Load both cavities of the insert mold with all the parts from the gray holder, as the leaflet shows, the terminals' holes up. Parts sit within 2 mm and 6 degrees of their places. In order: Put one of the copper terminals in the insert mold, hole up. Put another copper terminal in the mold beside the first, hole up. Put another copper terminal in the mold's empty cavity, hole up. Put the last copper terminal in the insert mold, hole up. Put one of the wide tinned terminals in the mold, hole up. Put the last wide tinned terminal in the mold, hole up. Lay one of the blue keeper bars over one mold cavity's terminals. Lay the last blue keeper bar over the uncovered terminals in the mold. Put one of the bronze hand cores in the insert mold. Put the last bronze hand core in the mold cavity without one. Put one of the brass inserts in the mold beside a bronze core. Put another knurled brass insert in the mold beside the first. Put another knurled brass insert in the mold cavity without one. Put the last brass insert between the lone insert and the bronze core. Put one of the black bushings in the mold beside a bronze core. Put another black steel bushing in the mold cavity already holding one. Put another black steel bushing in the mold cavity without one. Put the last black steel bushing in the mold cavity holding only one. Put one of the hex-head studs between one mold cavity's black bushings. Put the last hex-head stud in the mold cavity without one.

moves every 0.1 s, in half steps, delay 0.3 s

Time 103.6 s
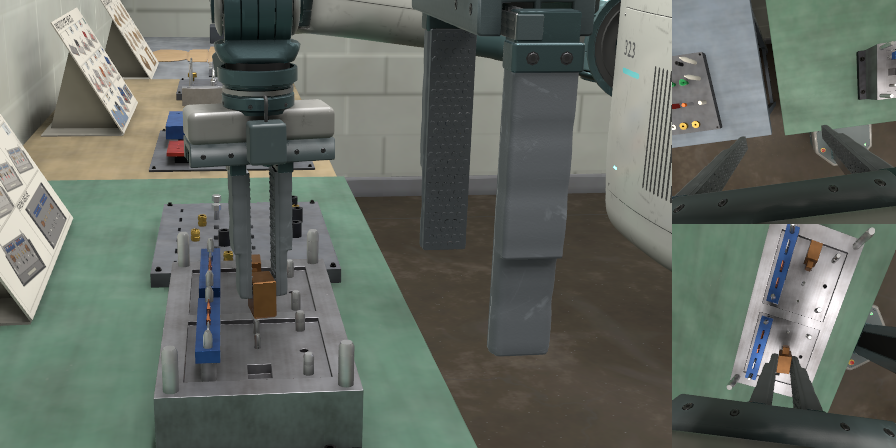C517 R483584459501600501598499519021e483519542 L515543360500600500489500599128e585513331

R501520496
hold
hold
hold
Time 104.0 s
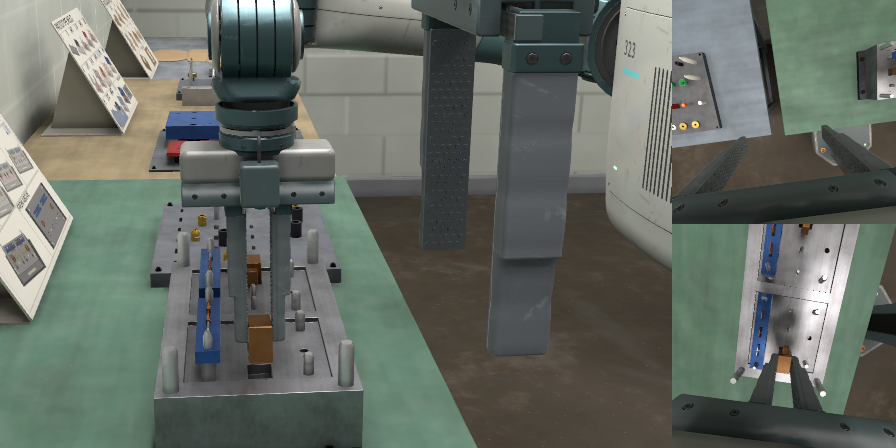C517 R483591452500600500599500511021e483522537 L515543360500600500489500599128e585513332

hold
hold
hold
R501496504
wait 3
R503498503
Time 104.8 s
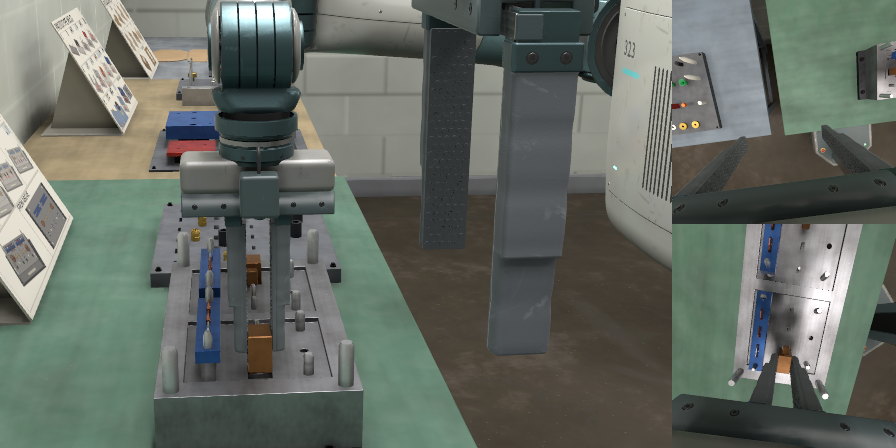C517 R483592452500600500599500511021e483523537 L515543360500600500489500599128e585513331

R503500503
R503506503
R502510502
R502516502
R502516502
R502512502
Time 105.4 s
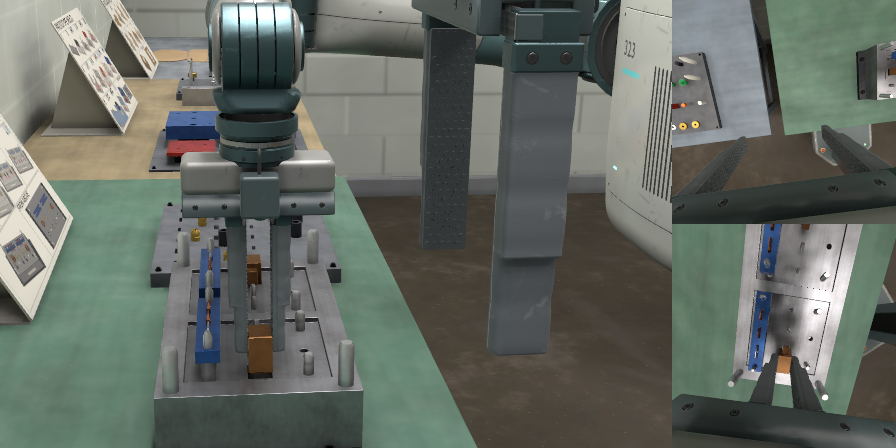C517 R483592452500600500599500511021e483523538 L515543360500600500489500599128e585513331

R503506503
hold
hold
hold
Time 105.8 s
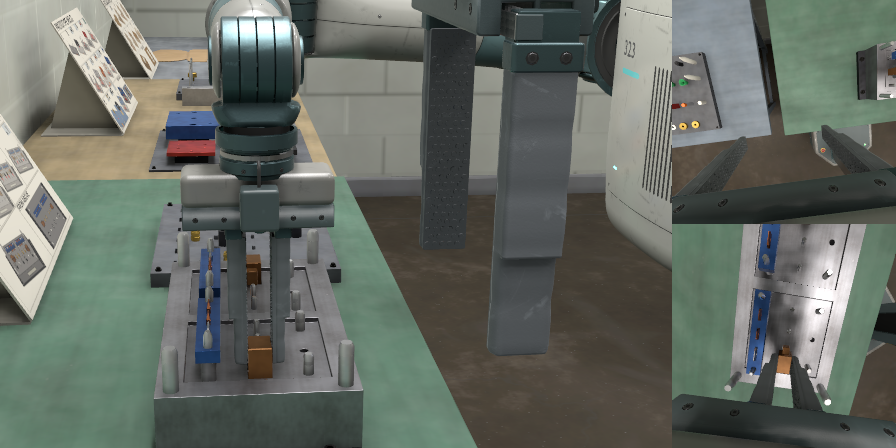C517 R483595452500600500599500511021e483525538 L515543360500600500489500599128e585513331

hold
R502498502500500500510
R502498502500500500509
hold
hold
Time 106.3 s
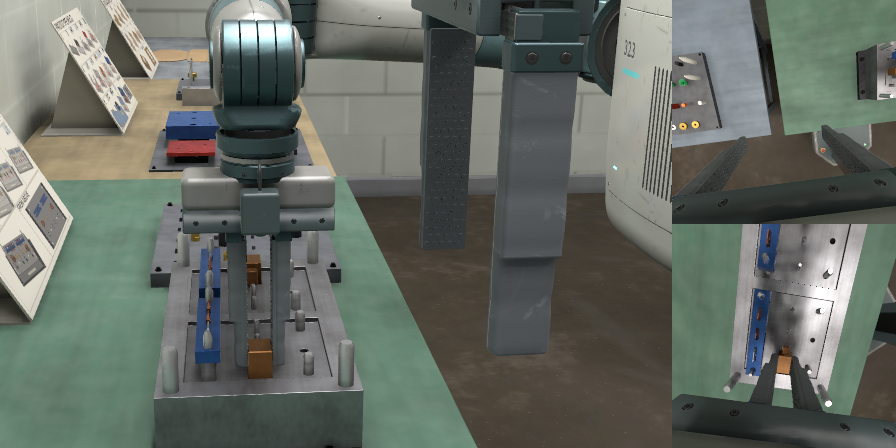C517 R483595452500600499599500511022e483525538 L515543360500600500489500599128e585513331

hold
R502486502
R503468505
R501444515500498500500
R497428530500494500500
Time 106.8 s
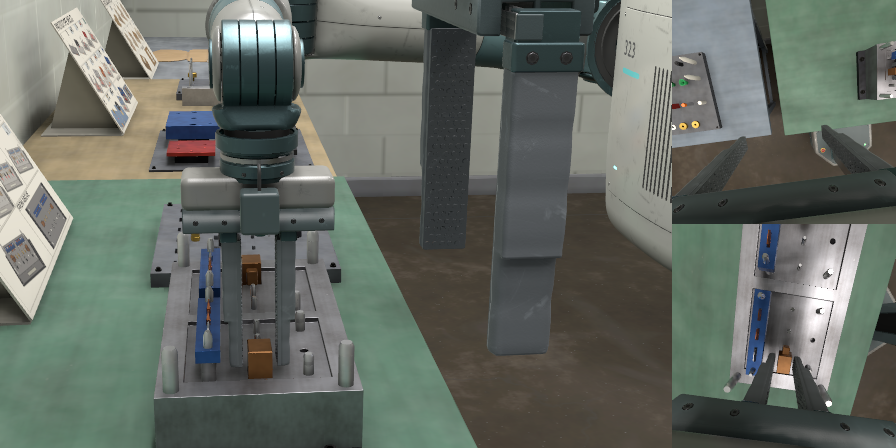C517 R483595452500600500599500511030e483525538 L515543360500600500489500599128e585513331

R493428558500484500500
R488438590500476500500
R484458615500468500500
R482474633500464500500
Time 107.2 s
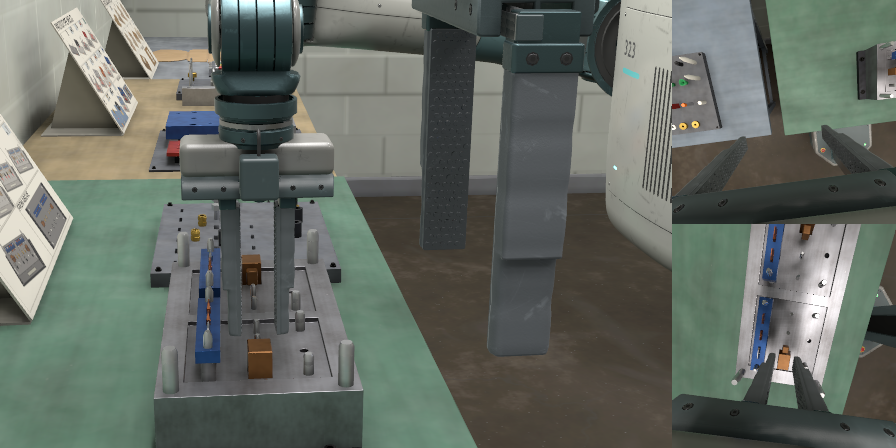C517 R482586456500600500599500514030e483519541 L515543360500600500489500599128e585513331

R482488642500460498500
R480494643500460498500
R480498643502460500500
R480498643502460500495e524508629
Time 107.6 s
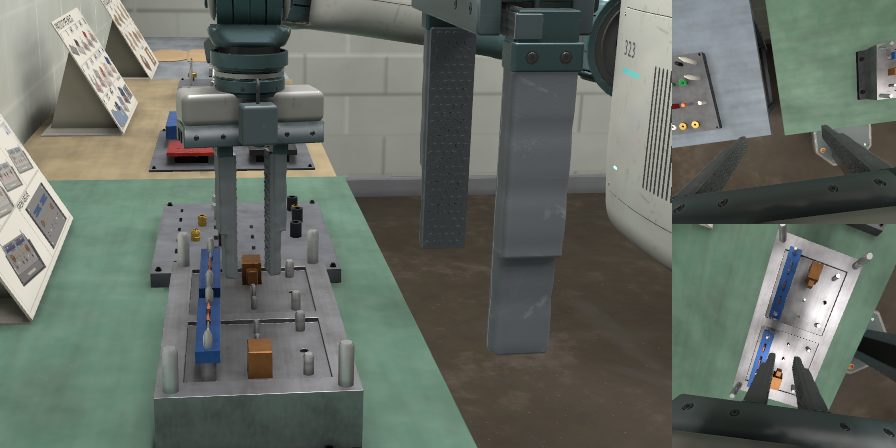C517 R479580476500600499594500533030e482517561 L515543360500600500489500599128e585513332

R481498645502460500500e531508626
R481498645502460500500e538506628
R481498645502460500500
R479500645502460500500
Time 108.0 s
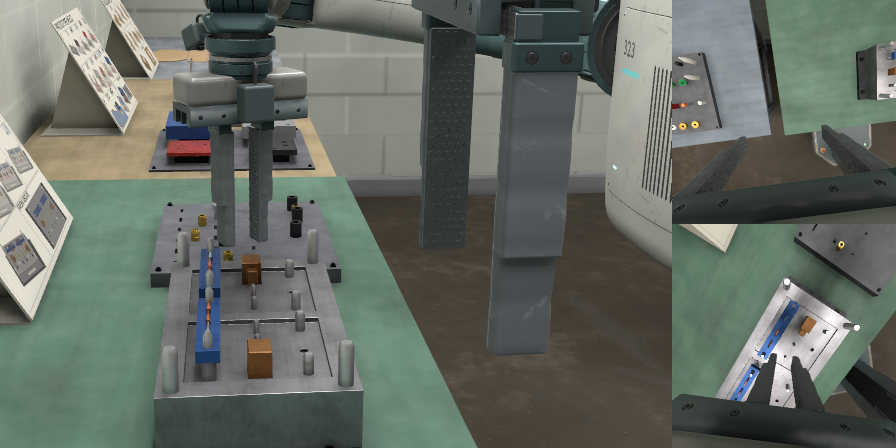C517 R475580498500600499585501553025e486519583 L515543360500600500489500599128e586513331

R480504643500460498500
R480512643500460498500
R482524642500460498500
R483538638502462500500
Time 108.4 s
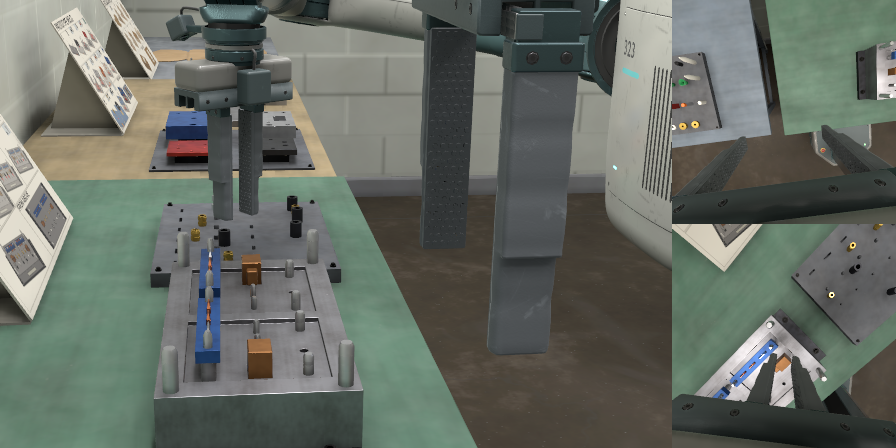C517 R471580522500600499570501571025e493521604 L515543360500600500489500599128e586513331

R483558627502464500500e562532586
R484572615502468500500 Le498494502
R487580593502474500500
R490578570502480500500
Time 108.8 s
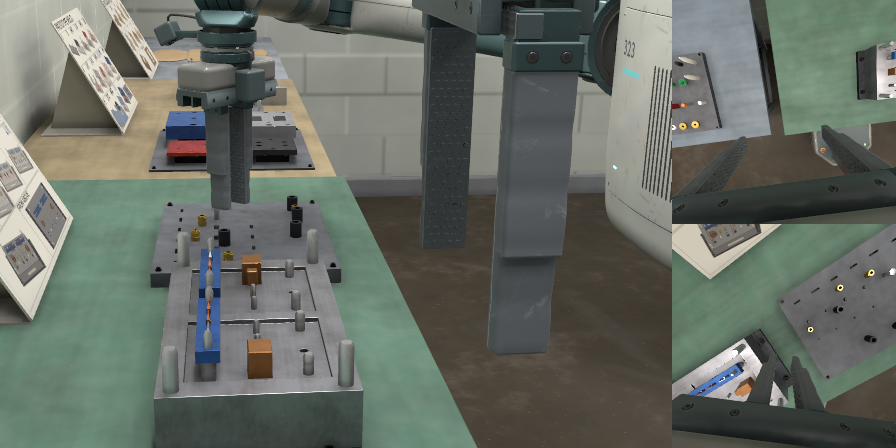C517 R468586544500600499553500585025e504526621 L515543360500600500489500599128e585513331

R496566544
R501546523
R500524508500498502500
R502510502
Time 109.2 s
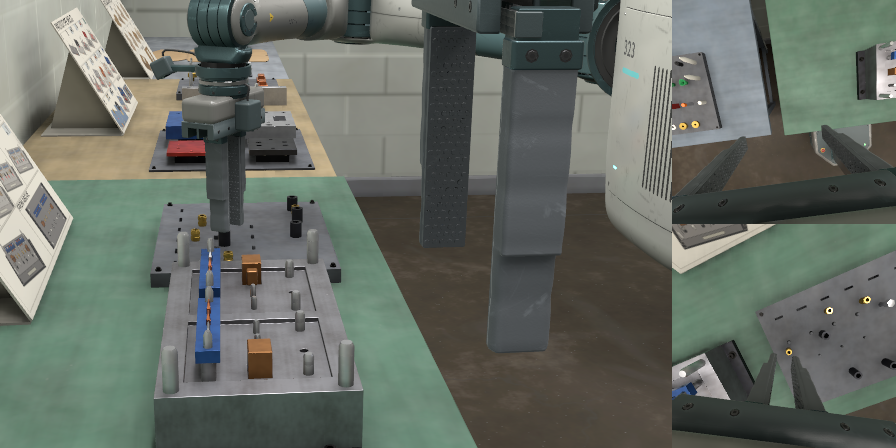C517 R466599557501600500542500591025e510531629 L515542360500600500489500599128e586513331

hold
hold
hold
hold
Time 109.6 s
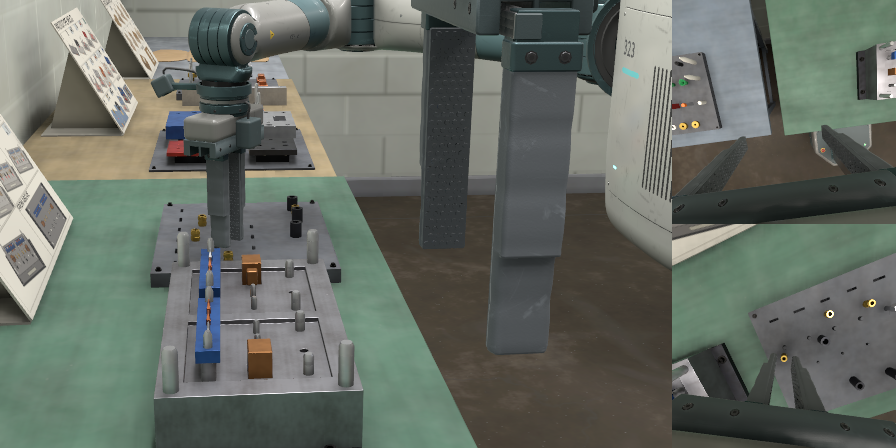C517 R466602558500600500541500591025e511533630 L515543360500600500489500599128e586512331

hold
hold
R502498500
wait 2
R502512500
R502524500
R502532500
R502528500
R502518500
hold
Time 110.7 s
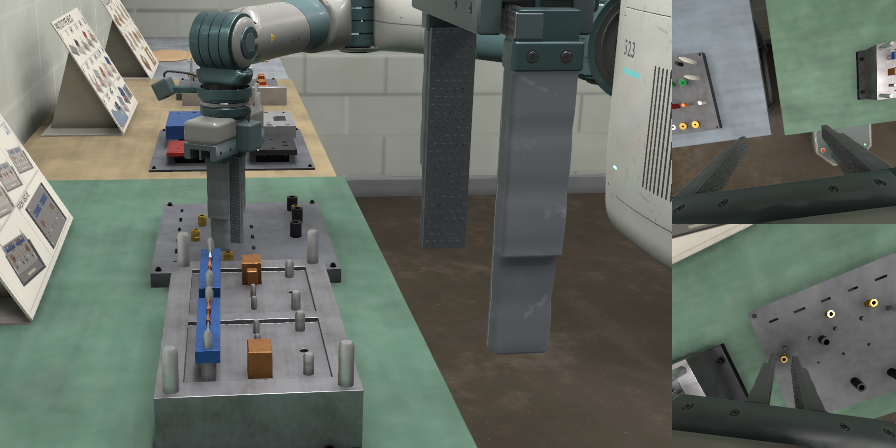C517 R466604558500600500541500591025e511535630 L515543360500600500489500599128e586512331

hold
R502500502
R502500502500500500475
hold
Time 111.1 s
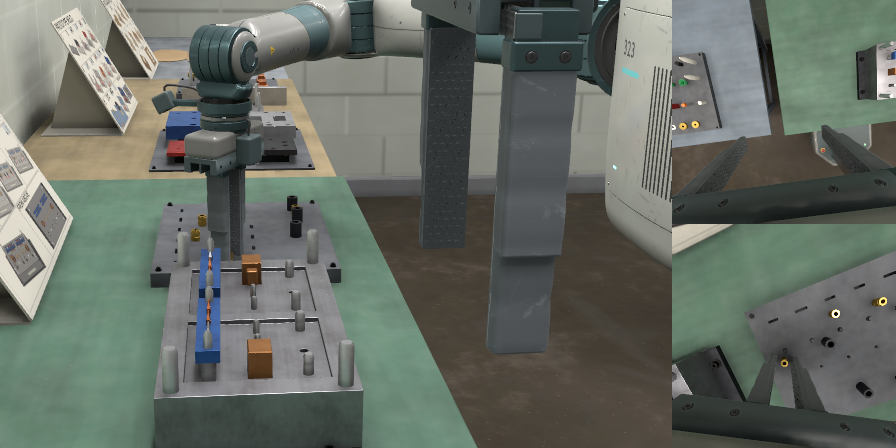C517 R466607558500600500541500591025e511536629 L515543360500600500489500599128e586512331

hold
hold
hold
hold
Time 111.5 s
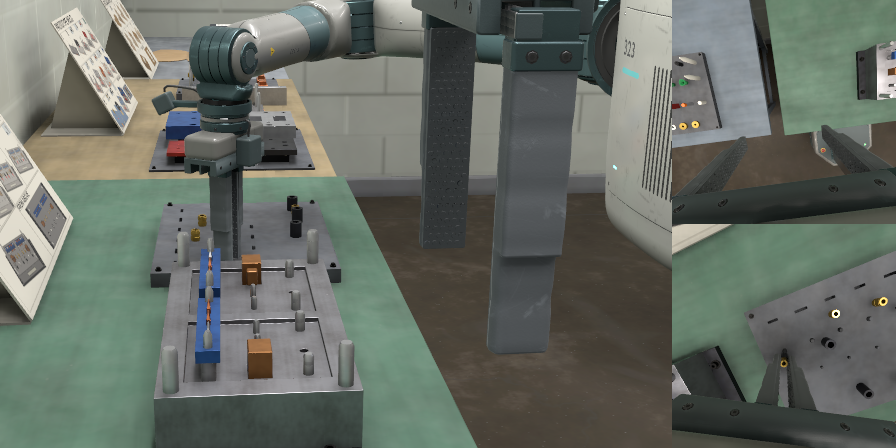C517 R466608558500600500541500591012e511536629 L515543360500600500489500599128e586512331

R502484498
R503468495500502500500
R504440481500510500500
R508418465500518500500
R513408443500530500500
R519414426500538500500
R522430415500544500500
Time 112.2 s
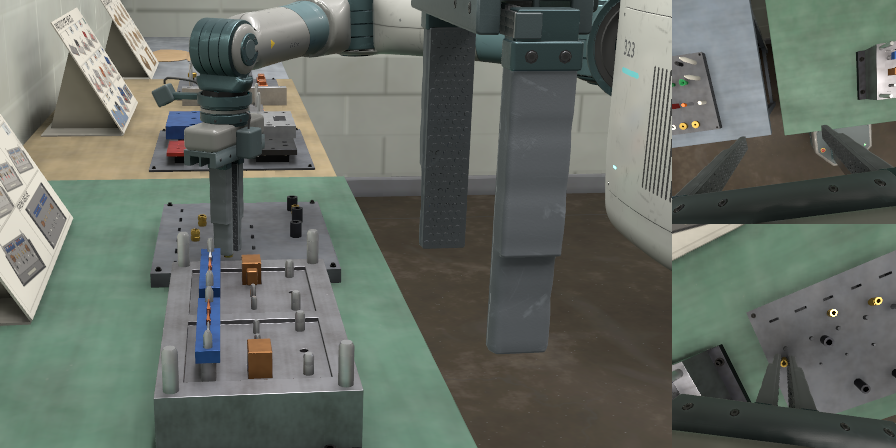C517 R466602556500600500544500590012e510533628 L515543360500600500489500599128e586512331

R521446408500546500500
R521468408500548500500
R521482408500548500500
R521492408498548500500
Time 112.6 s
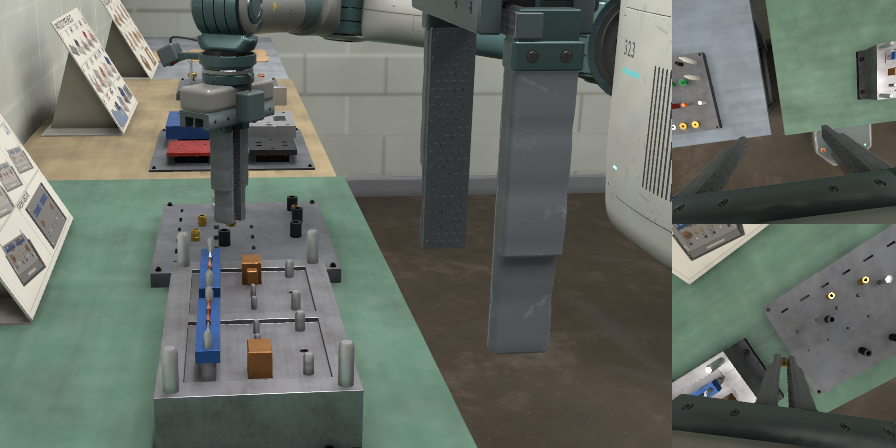C517 R468589544500600500562500579012e503527620 L515543360500600500489500599128e586512332

R523496407498548500500e457488427
R523498407498548500500
R523498407498548500500
R521498408498548500500
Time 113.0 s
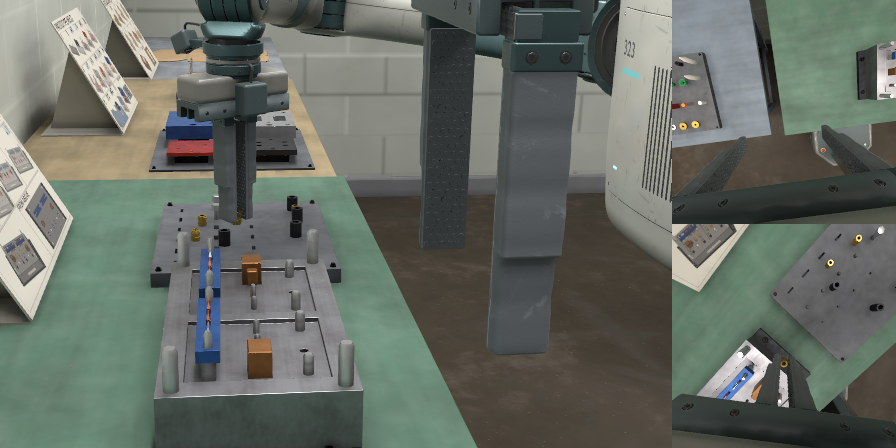C517 R471586529500600501581500559012e495525608 L515543360500600500489500599128e586512332

R521498410500548502500
R519500416500544502500
R517504424500540502500
R516514440498532500500
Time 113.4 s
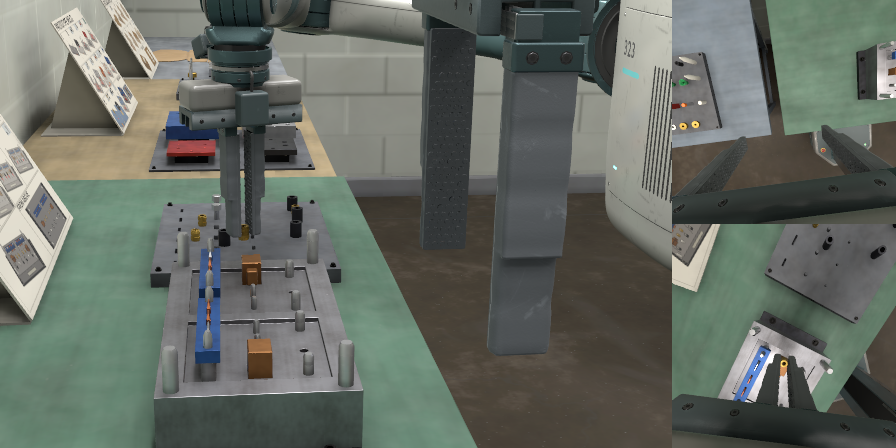C517 R475586513501600500594499535012e489523595 L515543360500600500489500599128e586513332

R512524458498522500500
R507528477498514500500
R505526489
R503518497
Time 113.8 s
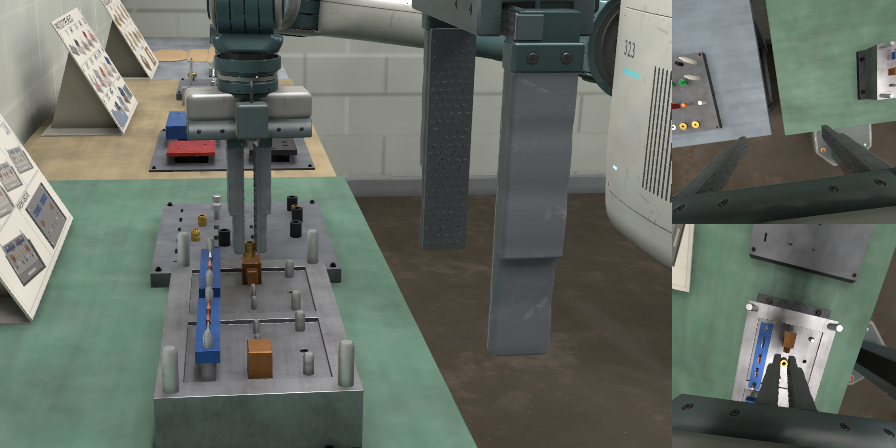C517 R478587501500600500599500514012e486524585 L515543360500600500489500599128e586512332

R502510500
hold
hold
hold
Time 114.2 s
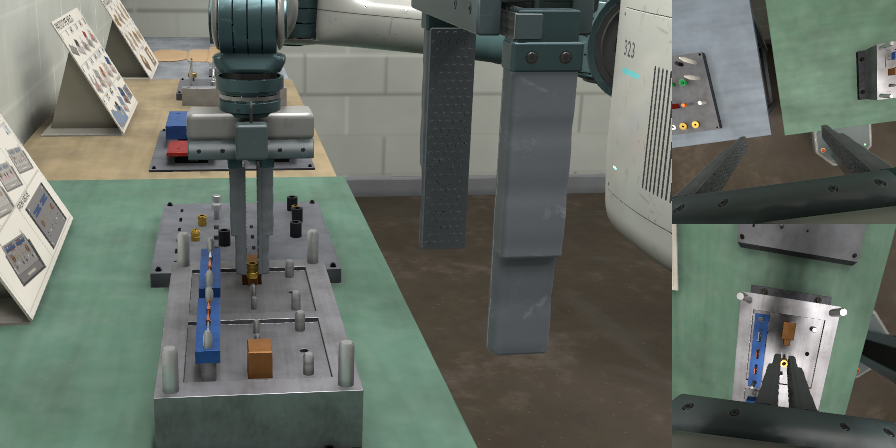C517 R478591499500600500600500510012e485526583 L515543360500600500489500599128e586512332

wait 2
R502500502
R503504503
R503508503
R502512502
R502516502
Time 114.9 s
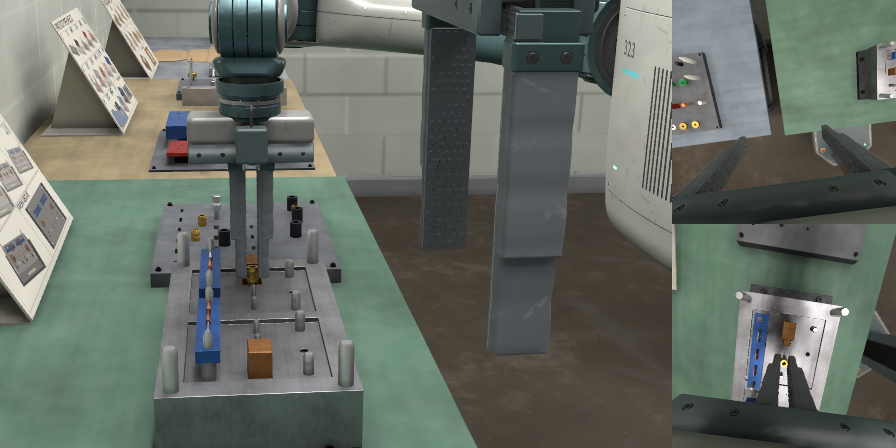C517 R478592499500600500600500510012e485526584 L515543360500600500489500599128e586512332

R502518502
R502518502
R502514502
R502508502
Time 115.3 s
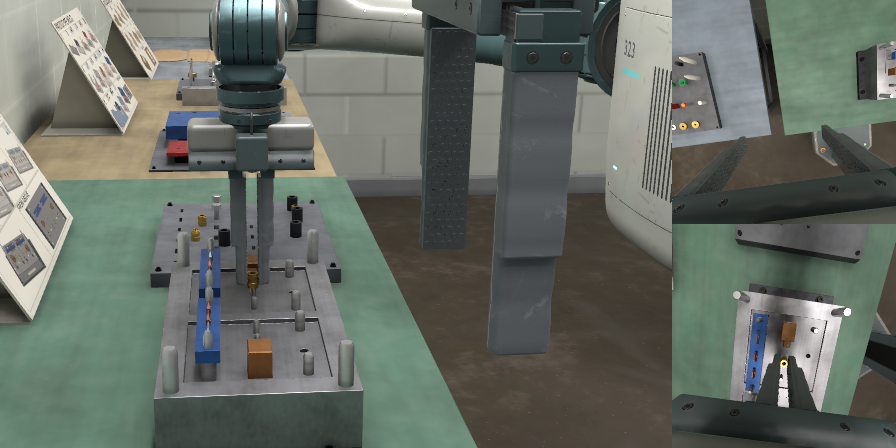C517 R478594499500600500600500510012e485528584 L515543360500600500489500599128e586512332

hold
hold
R502500502500500500510
R502500502500500500509
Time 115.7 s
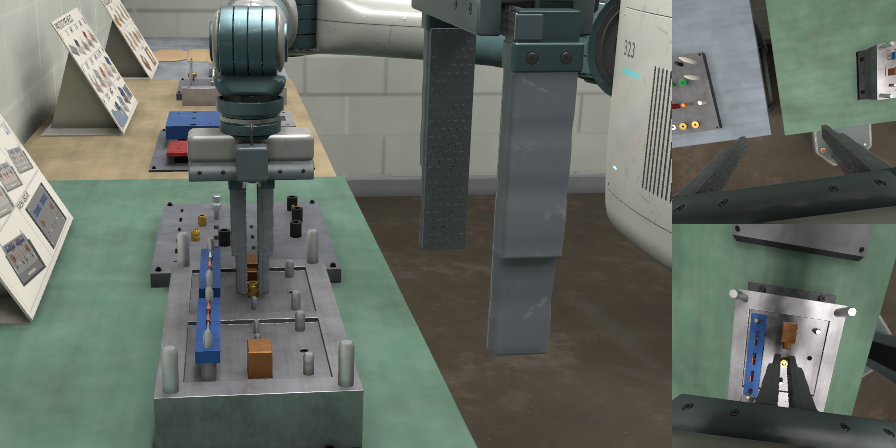C517 R478596499500600500600500510012e485529584 L515543360500600500489500599128e586512332

hold
hold
R502496500
R502484500
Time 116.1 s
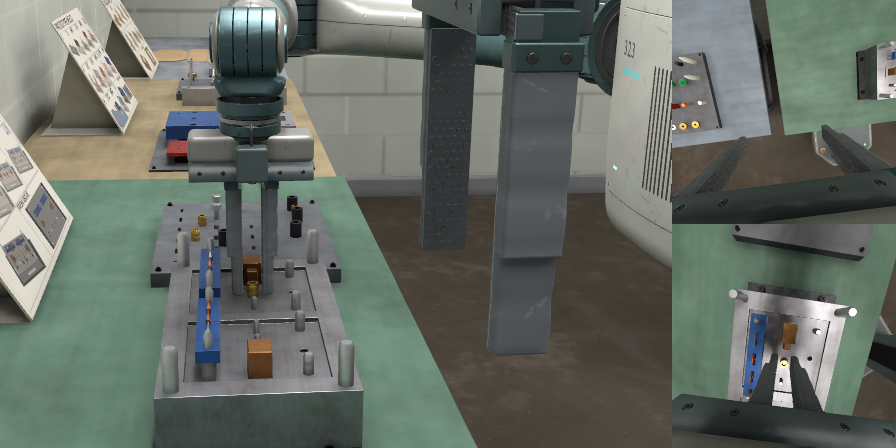C517 R478597499500600500600500510021e485529584 L515543360500600500489500599128e586512332

R501466504
R499444514
R493428531e510454527
R484430562
R475440593
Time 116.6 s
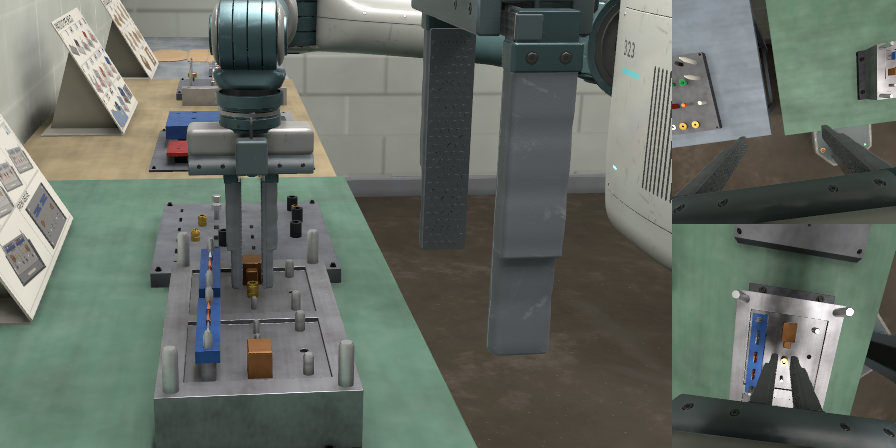C517 R478592499500600500600500510021e485527584 L515543360500600500489500599128e586512332

R467462618
R461478633
R460490641
R459496642
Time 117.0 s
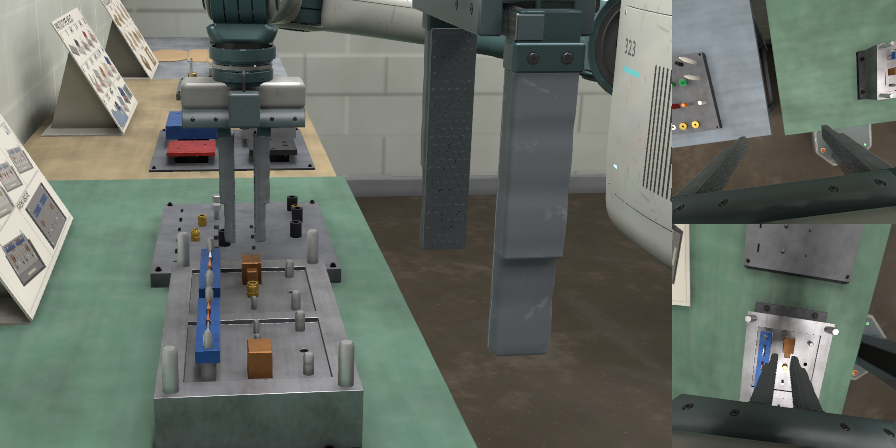C517 R474582511500600500599500510021e489521595 L515543360500600500489500599128e586512331

R459498642
R459500644e561504590
R459502644
R457506642
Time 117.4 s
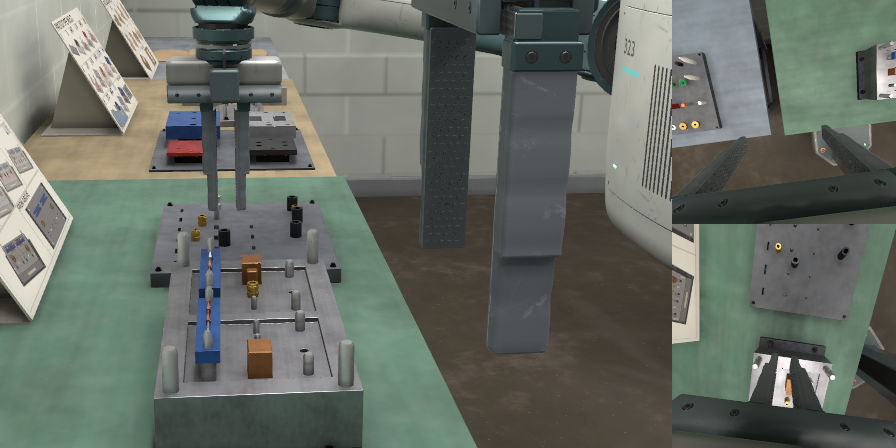C517 R467581534500600499599500510021e498523613 L515543360500600500489500599128e586512331

R460516641
R460530639
R462550631
R467566620
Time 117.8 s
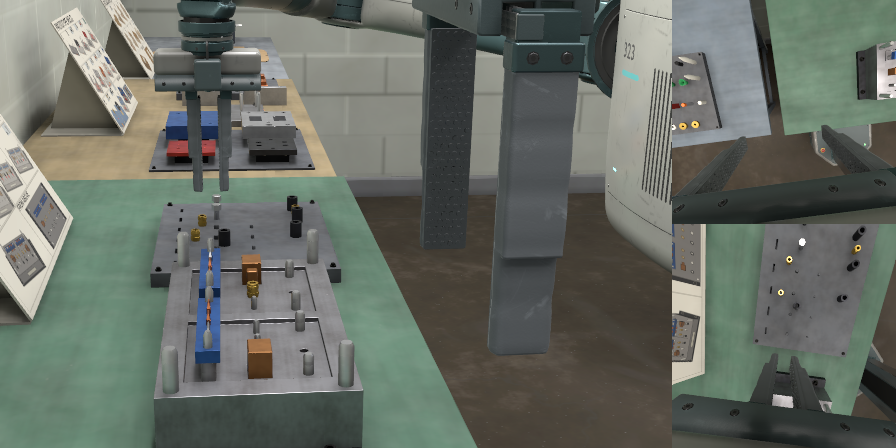C517 R459582557501600499599500510021e508524626 L515543360500600500489500599128e586513332

R472578596
R481580574e522528521
R488566544
R495548523
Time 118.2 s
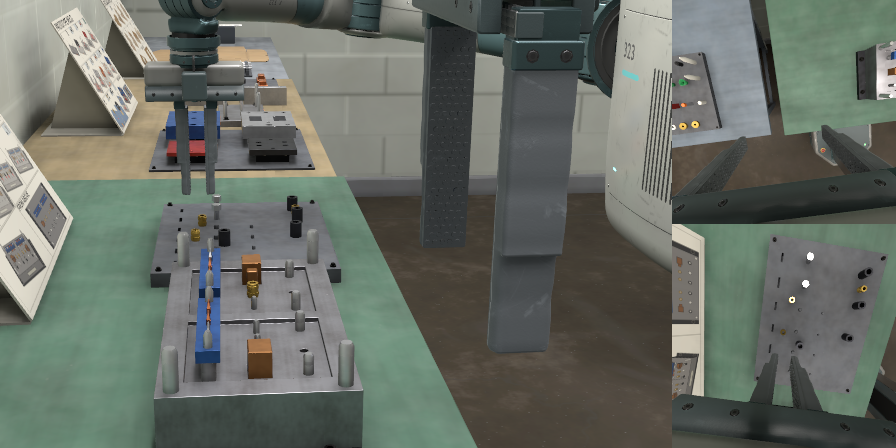C517 R453592577501600499599499510021e516530634 L515542360500600500489500599128e586513332

hold
hold
R502502500
hold
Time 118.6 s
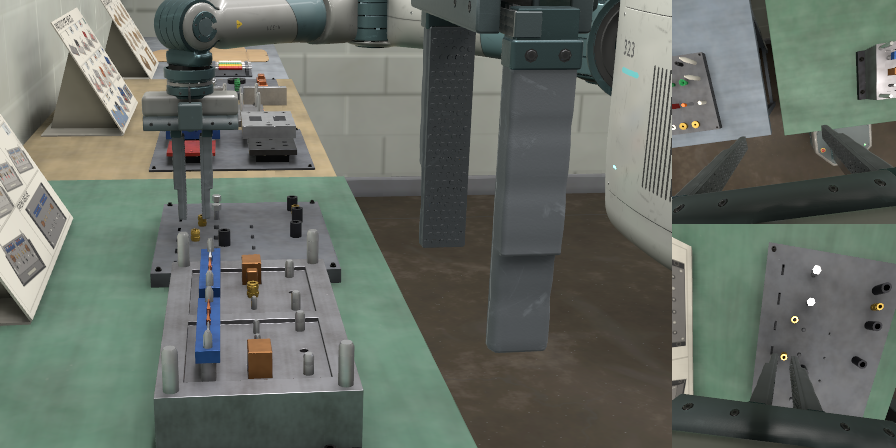C517 R452602582501600500599499510021e518533636 L515542360500600500489500599128e586512331

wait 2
R502512500
R502524500
R502530500
R502528500
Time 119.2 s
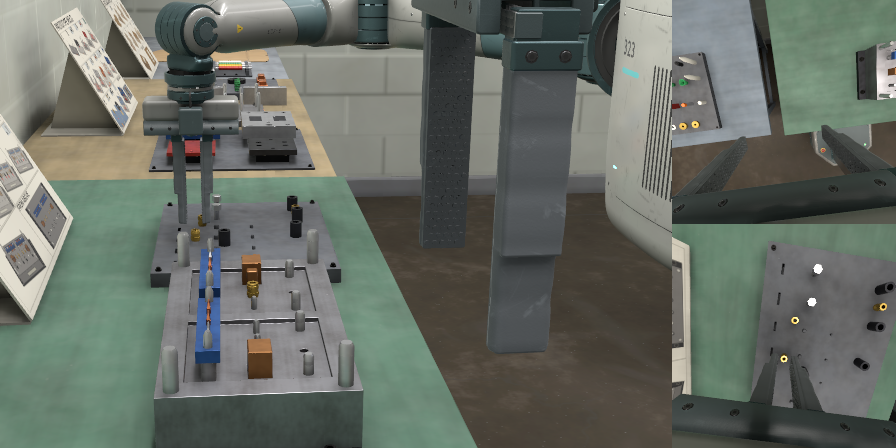C517 R452602582500600500599500510021e518533636 L515543360500600500489500599128e586512331

hold
R502508500
hold
hold
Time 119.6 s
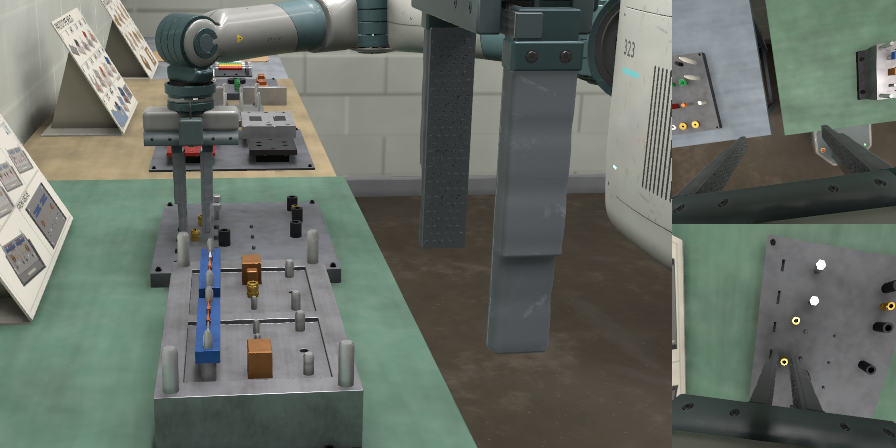C517 R452607582500600500599500510021e518535636 L515543360500600500489500599128e586512331

R502498500500500500479
hold
hold
hold
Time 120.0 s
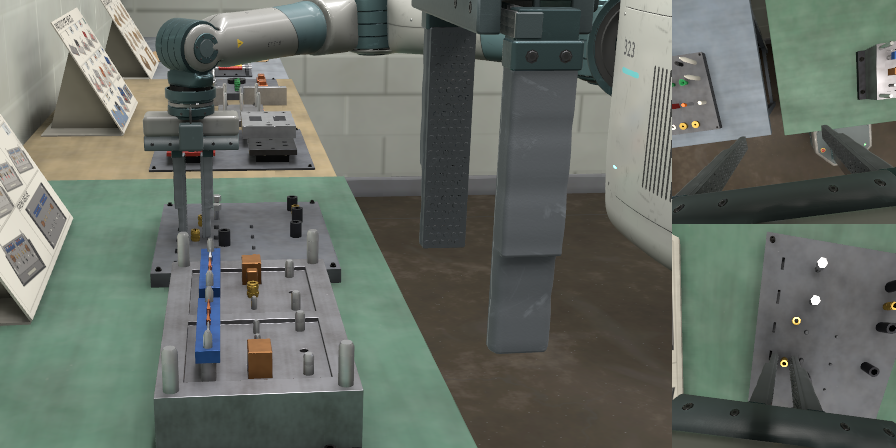C517 R452607582500600500599500510019e518535636 L515543360500600500489500599128e586512331

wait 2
R502486498
R504468493
R510440474
R517416453
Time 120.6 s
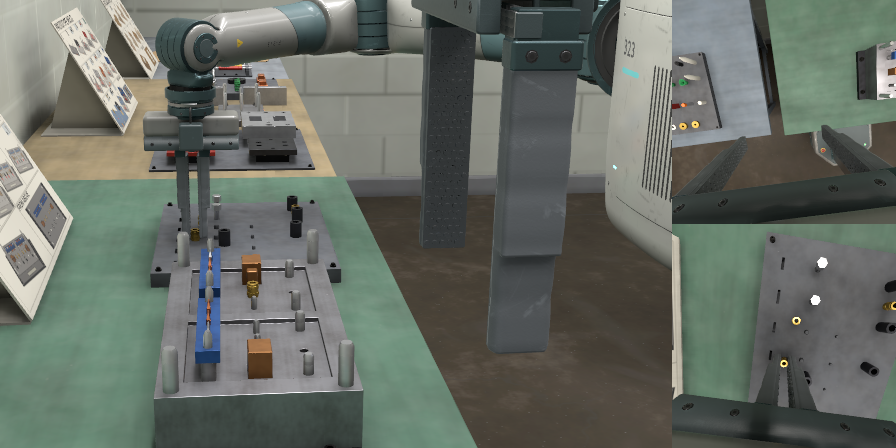C517 R452607582500600500600500510012e518535636 L515543360500600500489500599128e586512331

R523406427
R529410408
R532422395e453460452
R537434385
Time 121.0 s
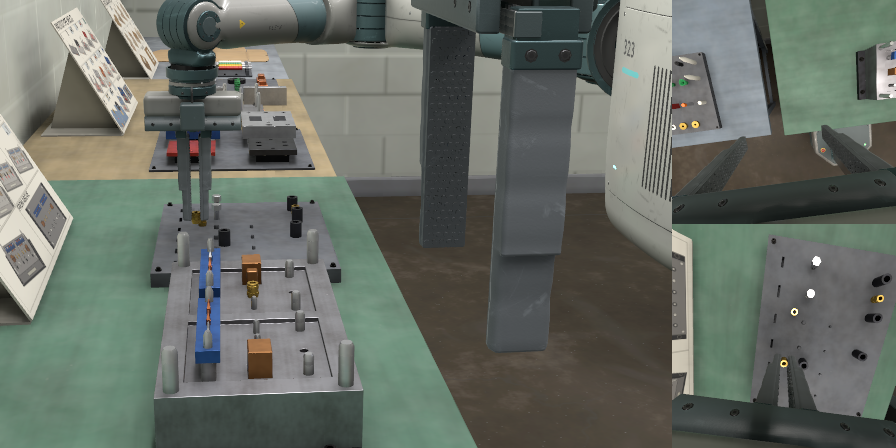C517 R454596576500600500600500510012e516531634 L515542360500600500489500599128e586512331

R538450377
R542466372
R541480368
R543490366
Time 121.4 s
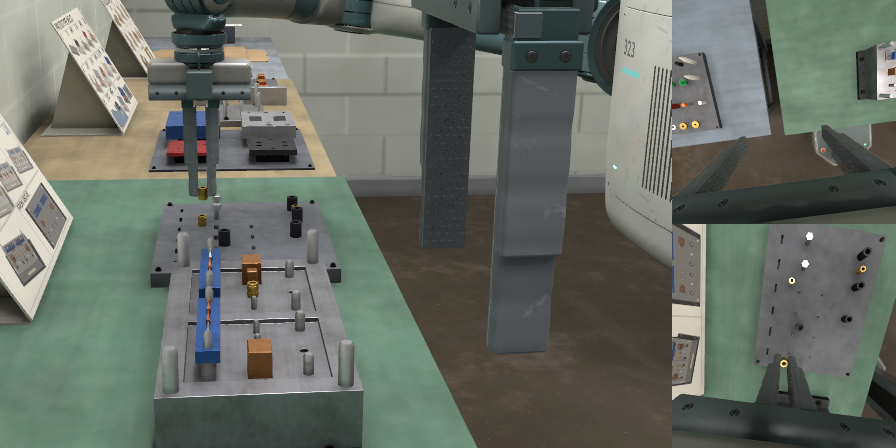C517 R459585557500600500600500510012e508525626 L515543360500600500489500599128e586512331

R543496366
R543498366e442490405
R541500366e444488397
R541498366
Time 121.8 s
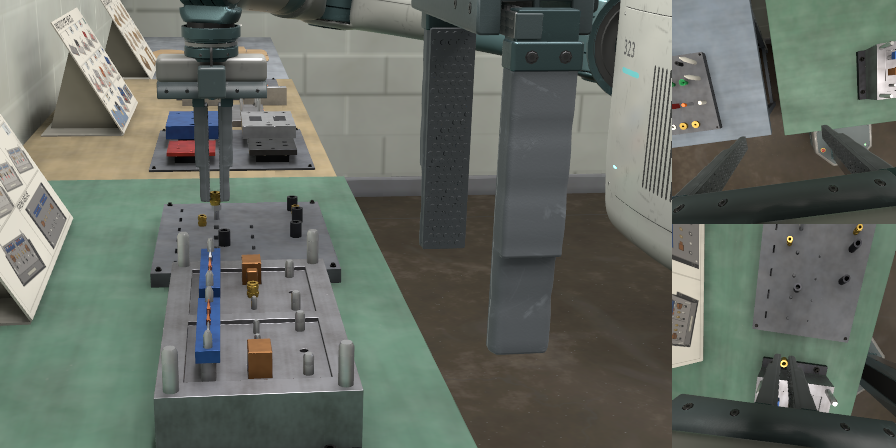C517 R465582536500600501600500510012e498523613 L515543360500600500489500599128e586512331

R542500368
R542500368
R538506377
R536516389
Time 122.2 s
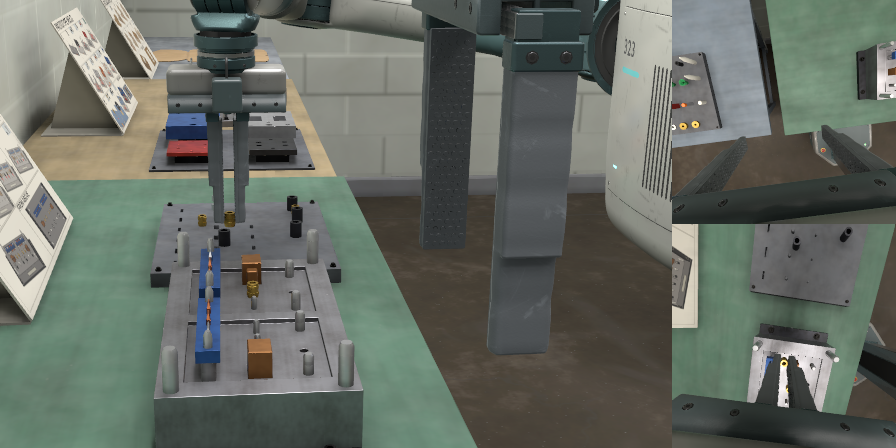C517 R472582513500600501600500510012e490521596 L515543360500600500489500599128e586512331

R528532414
R523544437
R514542464
R508534483
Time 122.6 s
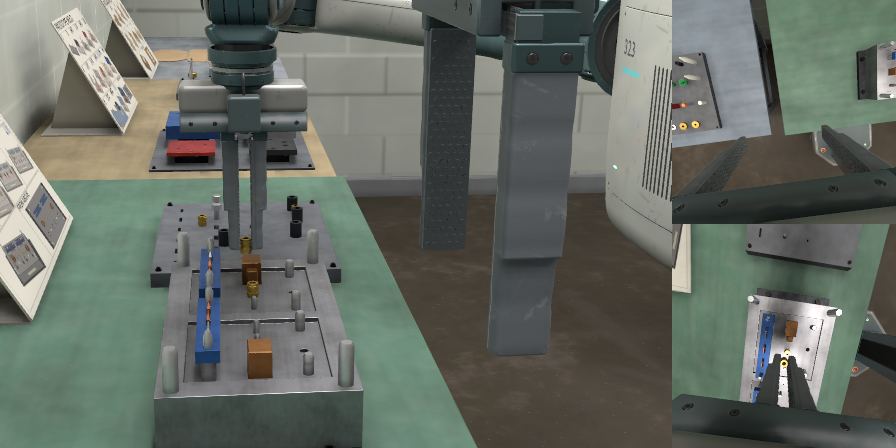C517 R477585494501600501600499510012e484522579 L515543360500600500489500599128e586512331

hold
R502510500
hold
hold
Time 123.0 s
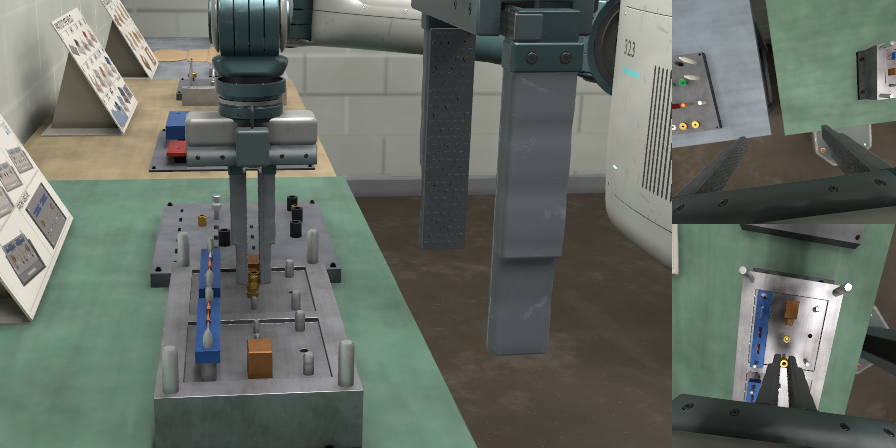C517 R479591490500600500600500510012e483526575 L515543360500600500489500599128e586512332

hold
R501500504
R501502504
R501508504
R502512502
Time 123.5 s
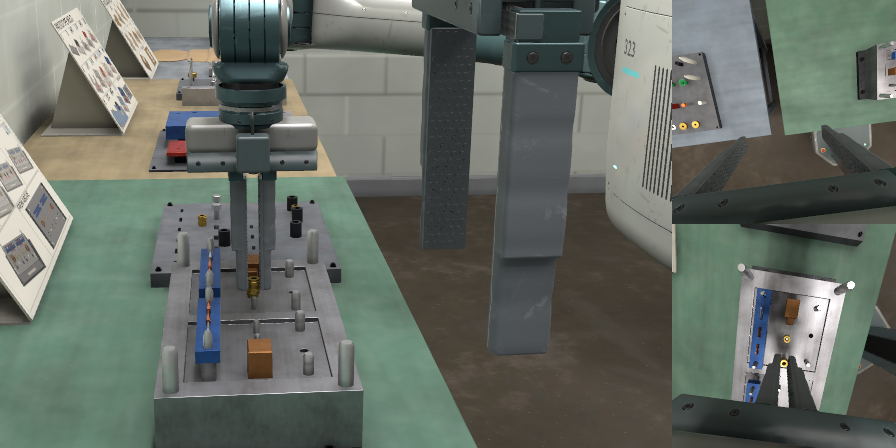C517 R479592490500600500599500510012e483526575 L515543360500600500489500599128e586512331

R502516502
R502518500
R502518502
R502514502
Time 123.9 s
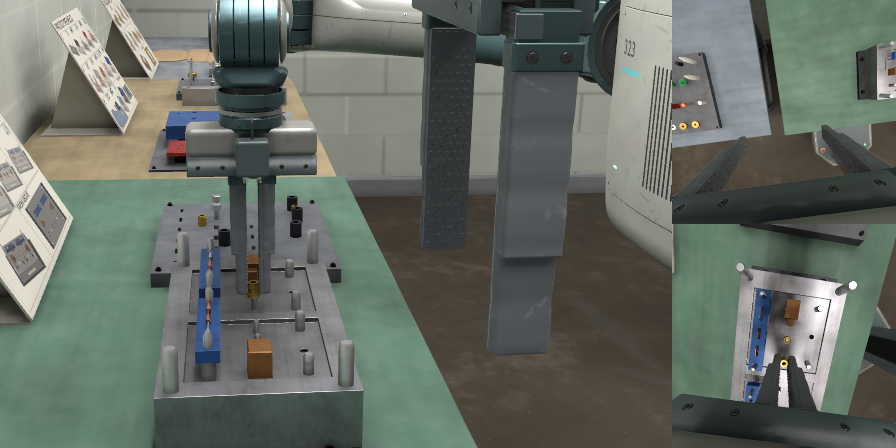C517 R479593490501600500599499510012e483527575 L515543360500600500489500599128e586512331

R502508502
hold
hold
hold
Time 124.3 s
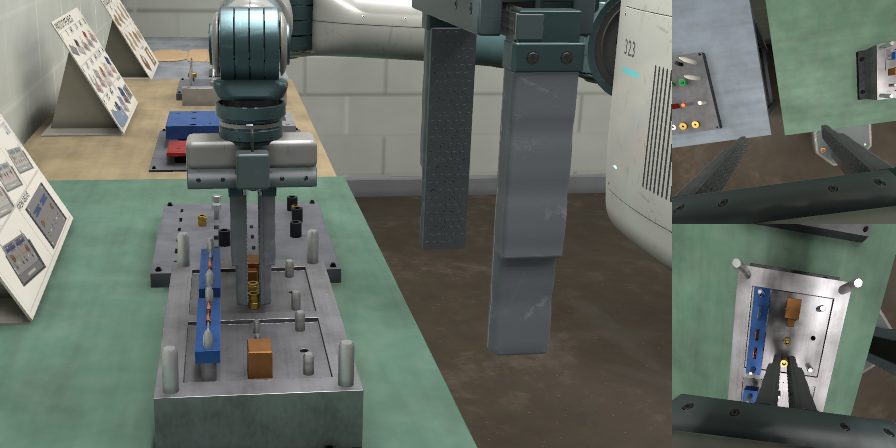C517 R479596490501600500599499510012e483529575 L515543360500600500489500599128e586512331

R502500500500500502510
R502500500500500500509
hold
hold
R501490504
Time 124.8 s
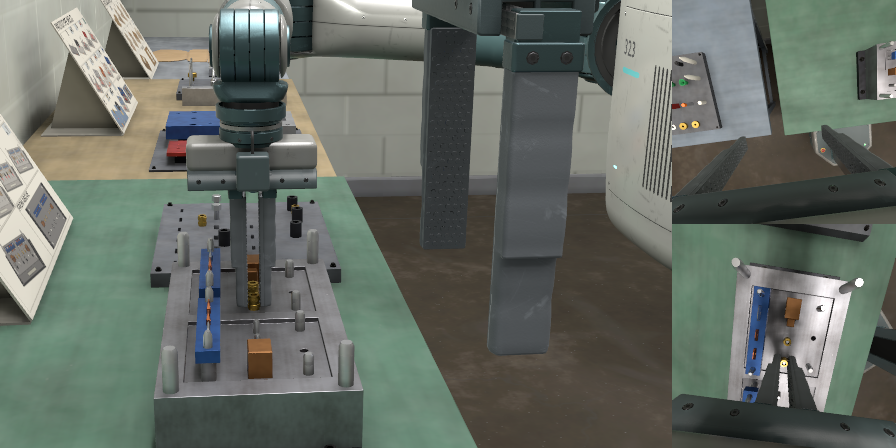C517 R479596490500600500600500510022e483529575 L515543360500600500489500599128e586512331

R503476507
R497456522500498502500e505468515
R492436545
R485428575500496500500
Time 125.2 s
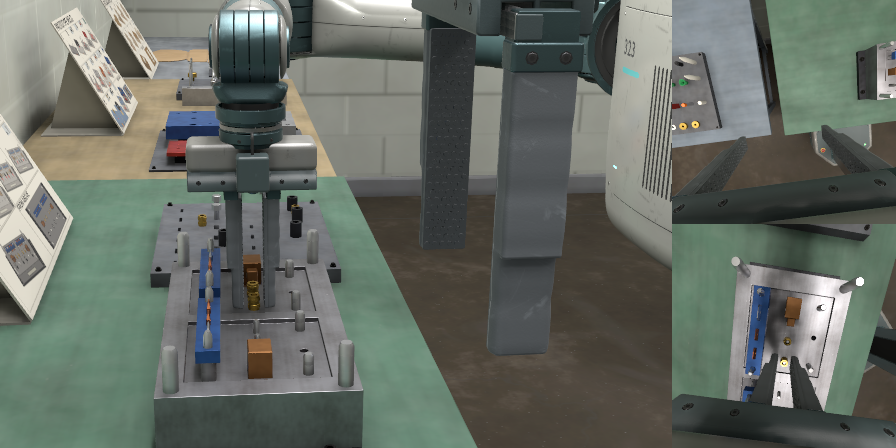C517 R479596490500600500600499510021e483529575 L515543360500600500489500599128e586512331

R478432604500496500500
R474448623500494500500
R471466635500494500500
R470482641502494500500
